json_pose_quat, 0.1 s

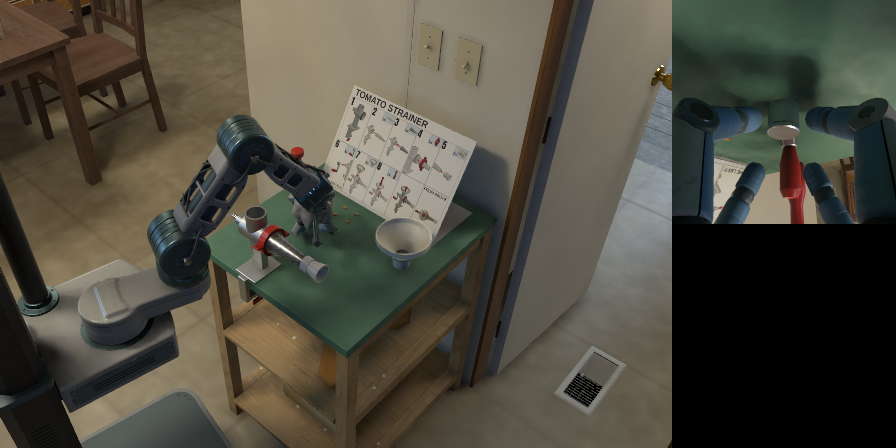R 645 93 818, 29 52 -81, -33 84 42, 61, tips 0 -40 157, 40 0 157, 0 40 157, -40 0 158. Base. Camera -146 -1086 2031, 45 61 -66, 81 -59 0
{"arm": {"position": [0.645, 0.093, 0.818], "rotation": [0.185, -0.127, 0.942, 0.249], "gripper": 0.061, "thumb": [0.000, -0.040, 0.157], "index": [0.040, 0.000, 0.157], "middle": [0.000, 0.040, 0.157], "ring": [-0.040, 0.000, 0.158]}, "base": [0.000, 0.000, 0.000]}

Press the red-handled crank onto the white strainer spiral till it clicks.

{"arm": {"gripper": 0.048, "thumb": [0.000, -0.031, 0.157], "index": [0.032, 0.000, 0.157], "middle": [0.000, 0.031, 0.157], "ring": [-0.031, 0.000, 0.158]}}
